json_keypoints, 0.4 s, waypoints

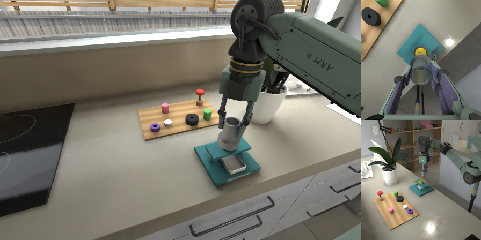R 618 -10 168, -1 0 -100, -23 -97 0, 41. Base. Head 16 37. Camera 240 24 455, 77 22 -61, 27 -96 0
{"arm": {"points": [618.3, -9.5, 288.1, 624.6, 19.8, 168.0, 610.6, -39.2, 168.2]}, "base": [0.0, 0.0, 0.000], "head": [0.278, 0.651]}

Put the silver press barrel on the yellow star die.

{"arm": {"points": [641.8, -14.8, 268.1, 647.8, 9.6, 148.1, 636.4, -40.0, 148.2]}, "base": [0.0, 0.4, 0.000], "head": [0.277, 0.650]}
